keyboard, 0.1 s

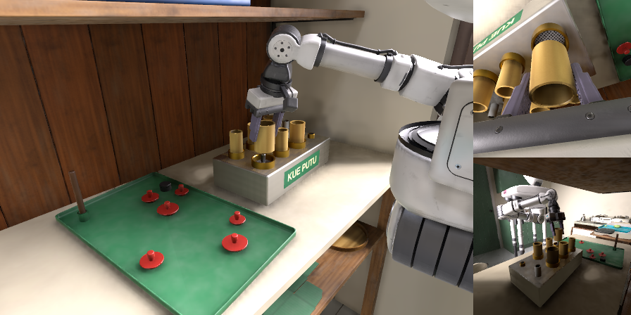R 61 245 717, -16 95 28, -86 1 -52, 51. Base. Camera 420, -1 40 92, 100 3 0

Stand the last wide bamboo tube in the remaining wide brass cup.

> a1 f12 x10
